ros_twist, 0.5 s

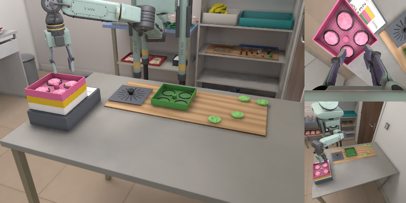R 753 -284 234, 1 0 -100, -59 81 0, 50. Base. Camera 1719 247 656, -86 -16 -49, -17 99 -2

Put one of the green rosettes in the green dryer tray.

twist: {linear: {x: -0.017, y: 0.224, z: -0.051}, angular: {x: 0.00, y: 0.00, z: 0.00}}
gripper: {position: 0.060}
cmd_vel: {linear: {x: 0.000, y: 0.000}, angular: {z: 0.000}}
